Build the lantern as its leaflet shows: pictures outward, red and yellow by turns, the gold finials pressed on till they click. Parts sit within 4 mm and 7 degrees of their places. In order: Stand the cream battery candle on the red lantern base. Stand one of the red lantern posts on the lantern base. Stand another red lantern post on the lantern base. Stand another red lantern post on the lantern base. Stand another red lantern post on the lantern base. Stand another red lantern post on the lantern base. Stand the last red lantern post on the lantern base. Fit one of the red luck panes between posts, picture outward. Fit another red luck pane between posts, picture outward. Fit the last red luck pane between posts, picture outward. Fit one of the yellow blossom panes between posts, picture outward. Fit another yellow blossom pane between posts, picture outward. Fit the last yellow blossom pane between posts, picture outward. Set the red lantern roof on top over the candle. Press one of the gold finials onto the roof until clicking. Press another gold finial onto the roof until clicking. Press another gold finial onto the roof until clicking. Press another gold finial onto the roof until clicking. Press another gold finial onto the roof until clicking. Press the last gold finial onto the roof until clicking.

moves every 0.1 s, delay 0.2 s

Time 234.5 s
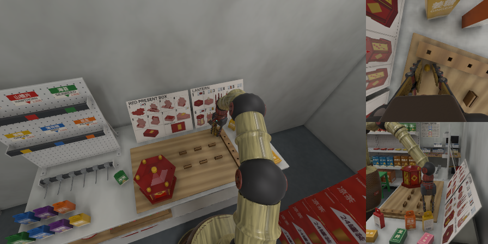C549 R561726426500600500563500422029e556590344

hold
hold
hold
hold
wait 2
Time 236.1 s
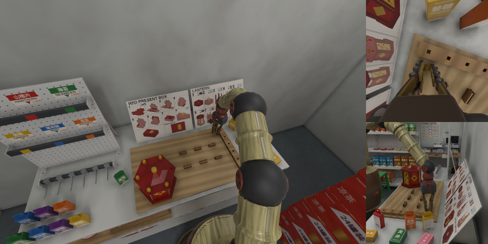C549 R561720426500600500563500422016e555585341

R491441489
R486442484
R481446478
R475452471
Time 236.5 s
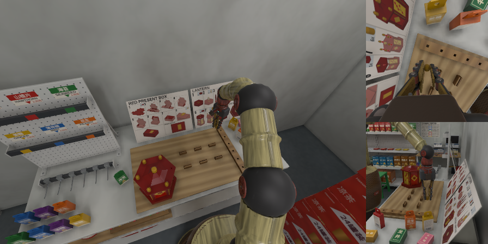C549 R558697423500600501563501422016e553569331

R470460465
R465470460
R462480456
R460489454
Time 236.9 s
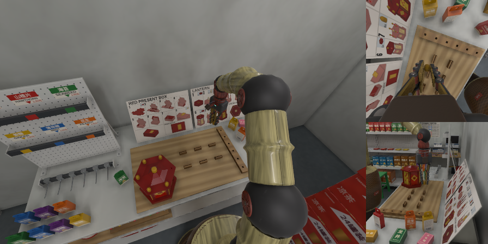C549 R547678410501600501563501422016e547555316

R460495454
R460498453
R460499453
R461499452
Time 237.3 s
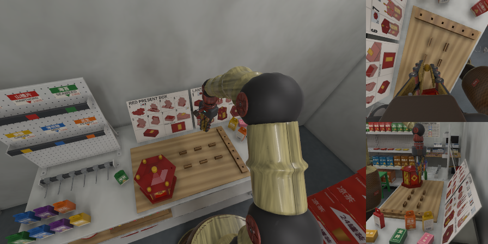C549 R530674391501600501563500422016e541546301

R461498453
R461499453
R461500453
R461500454
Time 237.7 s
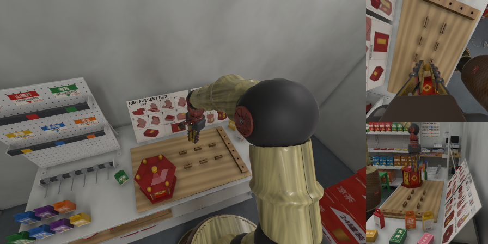C548 R513674371501600501563500422016e537542288

R462501456
R467504461
R473507466
R480510476499500502500
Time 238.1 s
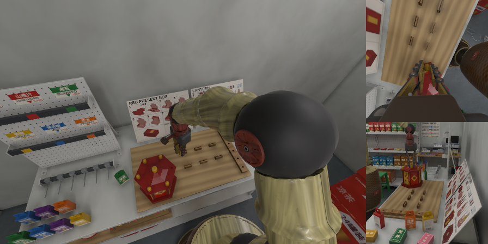C548 R496675353501600501563500422016e534539279

R487512484
R495510492
R499507496
hold
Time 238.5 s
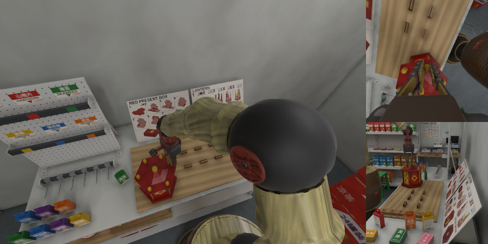C548 R489680344500600500563500422016e532540279

hold
R501498499
hold
hold
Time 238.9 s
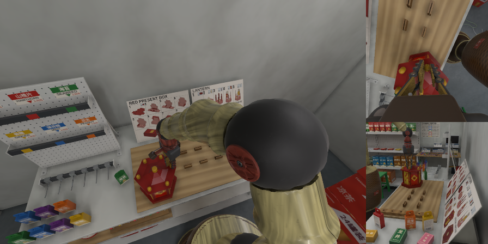C548 R488681343500600500563500422016e531541279

R502501499
R502503499
R502504498
R501504499
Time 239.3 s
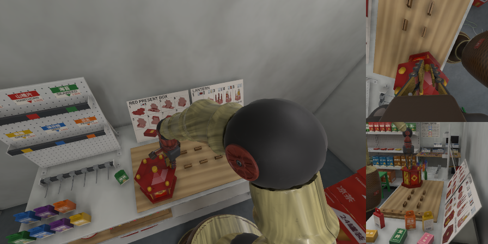C548 R489682343500600500563500422016e531541280

R501504499
R501504499
R502504499
R502504499
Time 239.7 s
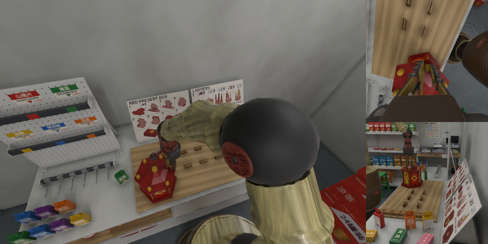C548 R489685343500600500563500422016e530542281

R501506498
R501507498
hold
hold
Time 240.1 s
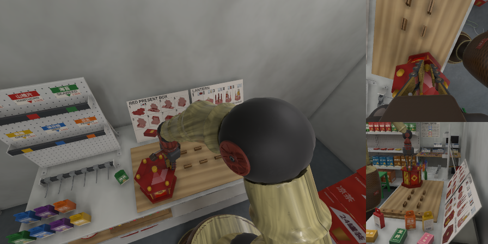C548 R488686343500600500563500422016e529542282

hold
R502502499
R502498499500500500510
hold
hold
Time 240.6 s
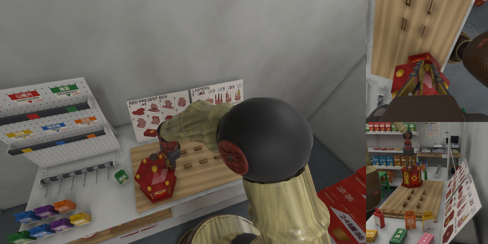C548 R489686343500600500563500422015e530542282

hold
hold
hold
R501498499
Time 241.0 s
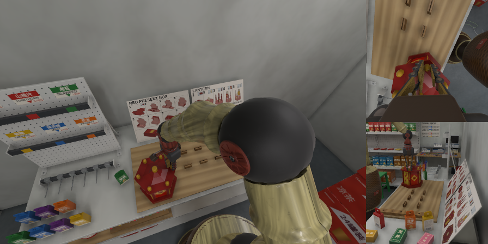C548 R489685343500600500563500422023e530542281

hold
hold
R501490499
R501480499
R501469499
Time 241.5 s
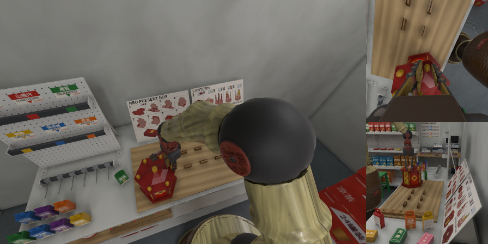C548 R489684343500600500563500422025e531541280

R503461500500500500540
R508453504500500500540
R515449508499500500540
R523456513499500500540
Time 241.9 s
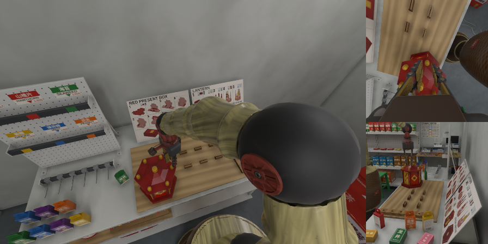C548 R490668344500600501563501422026e536537272

R529468518500500499540
R529481518500500499540
R526489516499500499540
R521495512500500499540
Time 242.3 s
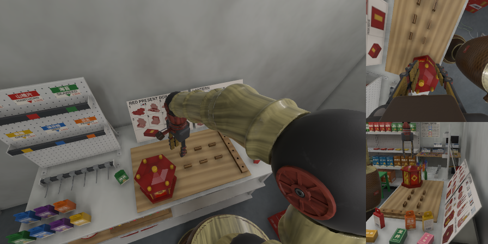C548 R500654351499600500563501422056e541534268

R515497508500500499540
R509498503500500499540
R505498501501500500540
R503499500501500500540
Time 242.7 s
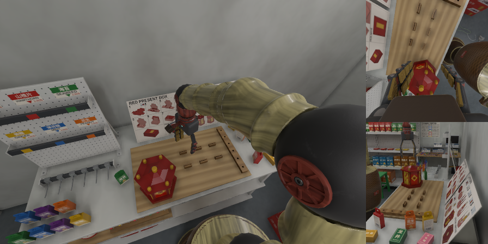C548 R506653355500600499563500422092e542534269

hold
hold
hold
hold
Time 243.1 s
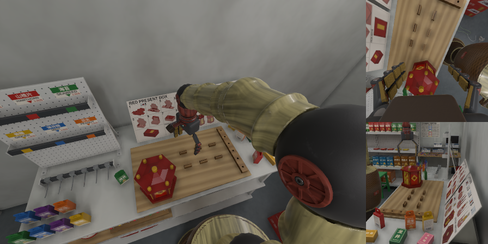C548 R507653355500600500563500422127e542534269

hold
hold
hold
hold
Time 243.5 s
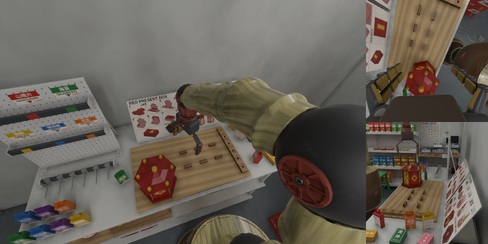C548 R507653355500600500563500422132e542534269

hold
hold
hold
hold
